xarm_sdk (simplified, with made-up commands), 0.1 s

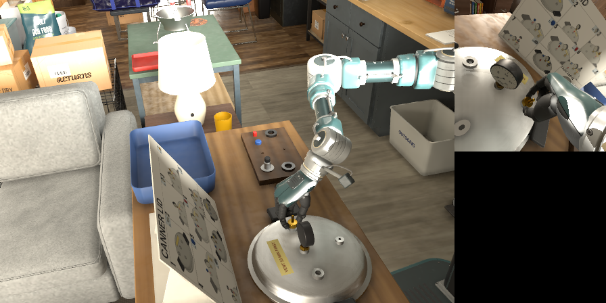R 611 -34 63, 0 0 -100, 100 -1 0, 10, tips 13 28 125, 18 62 125, 6 45 70, -10 42 62, -21 41 56. Base. Camera 988 662 829, -25 -79 -57, -94 34 -6
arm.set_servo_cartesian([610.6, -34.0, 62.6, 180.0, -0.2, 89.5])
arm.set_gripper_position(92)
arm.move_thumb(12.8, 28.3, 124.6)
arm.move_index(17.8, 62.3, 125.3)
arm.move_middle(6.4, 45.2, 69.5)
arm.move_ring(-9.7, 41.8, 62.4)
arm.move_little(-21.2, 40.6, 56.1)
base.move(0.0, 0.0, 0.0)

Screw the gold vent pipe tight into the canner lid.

arm.set_servo_cartesian([610.2, -33.2, 63.0, 180.0, -0.2, 89.5])
arm.set_gripper_position(4)
arm.move_thumb(14.8, 28.3, 123.6)
arm.move_index(14.8, 63.3, 125.3)
arm.move_middle(6.4, 45.1, 68.7)
arm.move_ring(-9.8, 41.8, 62.6)
arm.move_little(-21.7, 40.6, 56.2)
base.move(-0.1, 0.0, 0.0)
